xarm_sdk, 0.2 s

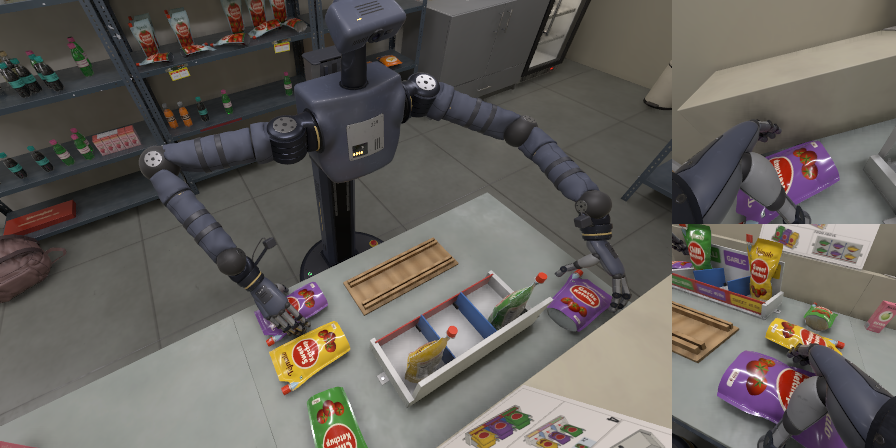R 366 -378 841, 5 44 -89, 100 4 7, 96, tips 15 -20 119, 21 113 120, 4 113 121, -12 115 118, -28 108 99. L 727 289 895, 12 -43 -90, -99 -12 -7, 96, tips 15 20 119, 21 -113 120, 4 -113 122, -13 -114 117, -27 -108 99. Base. Camera 806 -442 1658, -60 28 -75, 47 88 -5
right.set_servo_cartesian([366.2, -377.5, 841.0, 175.4, -26.1, 94.2])
right.set_gripper_position(850)
right.move_thumb(14.6, -19.7, 118.7)
right.move_index(20.7, 113.3, 119.6)
right.move_middle(3.8, 113.4, 121.2)
right.move_ring(-12.1, 114.6, 117.5)
right.move_little(-27.6, 108.3, 99.5)
left.set_servo_cartesian([726.9, 289.3, 894.6, -175.2, -25.8, -85.4])
left.set_gripper_position(850)
left.move_thumb(15.0, 19.7, 119.0)
left.move_index(20.9, -112.9, 120.3)
left.move_middle(4.1, -113.5, 121.5)
left.move_ring(-12.9, -114.3, 117.5)
left.move_little(-27.2, -108.4, 99.4)
base.move(0.0, 0.0, 0.0)

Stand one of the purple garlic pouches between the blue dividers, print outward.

right.set_servo_cartesian([366.1, -377.5, 838.8, 175.3, -26.1, 94.3])
right.move_thumb(14.7, -19.7, 118.7)
right.move_index(20.6, 113.6, 119.7)
right.move_middle(3.9, 113.5, 121.2)
right.move_ring(-12.9, 114.9, 116.9)
right.move_little(-28.3, 111.7, 96.7)
left.set_servo_cartesian([726.7, 289.6, 894.8, -175.1, -25.8, -85.4])
left.move_thumb(14.9, 20.4, 119.0)
left.move_index(20.9, -113.0, 120.3)
left.move_middle(4.2, -113.7, 121.8)
left.move_ring(-12.9, -114.3, 117.4)
left.move_little(-28.0, -111.2, 96.6)
